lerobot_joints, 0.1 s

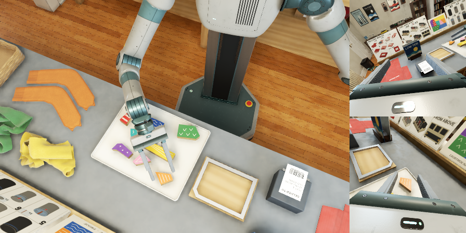R joints 21 25 -23 112 -141 63 -5, 674 -122 79, 64 51 -57, 62 -78 1, 69. L joints -1 37 59 134 86 -89 157, 453 483 342, 88 -35 -33, -42 -89 -19, 128. Torso joints 794. Base. Camera 905 39 1115, -40 -16 -90, -27 96 -4
{"right_j1.pos": 20.8, "right_j2.pos": 25.1, "right_j3.pos": -23.1, "right_j4.pos": 112.0, "right_j5.pos": -141.0, "right_j6.pos": 63.3, "right_j7.pos": -4.8, "right_grip.pos": 54, "left_j1.pos": -1.1, "left_j2.pos": 37.5, "left_j3.pos": 58.6, "left_j4.pos": 134.4, "left_j5.pos": 85.9, "left_j6.pos": -88.9, "left_j7.pos": 157.2, "left_grip.pos": 100, "t1.pos": 794.2, "forward.pos": 0.0, "left.pos": 0.0, "turn_left.pos": 0.0}

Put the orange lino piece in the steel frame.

{"right_j1.pos": 20.2, "right_j2.pos": 23.5, "right_j3.pos": -24.2, "right_j4.pos": 108.4, "right_j5.pos": -141.8, "right_j6.pos": 60.2, "right_j7.pos": -6.4, "right_grip.pos": 54, "left_j1.pos": -1.1, "left_j2.pos": 37.5, "left_j3.pos": 58.6, "left_j4.pos": 134.4, "left_j5.pos": 85.9, "left_j6.pos": -88.9, "left_j7.pos": 157.2, "left_grip.pos": 100, "t1.pos": 794.2, "forward.pos": 0.1, "left.pos": 0.1, "turn_left.pos": 0.0}
